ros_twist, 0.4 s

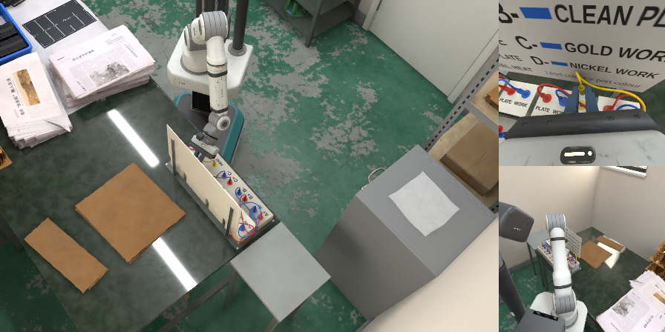R 604 152 147, 72 -26 -64, -34 -94 0, 11. Base. Camera 1522 448 1888, -50 -4 -87, -26 96 10

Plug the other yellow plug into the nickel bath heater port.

twist: {linear: {x: -0.009, y: 0.007, z: -0.042}, angular: {x: 0.00, y: 0.00, z: 0.00}}
gripper: {position: 0.000}
cmd_vel: {linear: {x: 0.000, y: 0.000}, angular: {z: 0.000}}
